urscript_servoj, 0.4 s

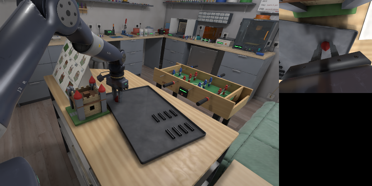R joints -30 58 57 0 64 17, 568 293 18, 0 0 -100, -23 97 0, 29. Torso joints 444. Base. Camera 238 -267 429, 56 66 -50, 78 -62 6
servoj([-0.5234, 1.0207, 0.9966, -0.0021, 1.1206, 0.2883])
rq_move(189)
set_torso([0.444])
set_base([0.000, 0.000, 0.0000])

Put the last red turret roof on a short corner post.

servoj([-0.5254, 0.9349, 0.9768, -0.0018, 1.2260, 0.2900])
rq_move(207)
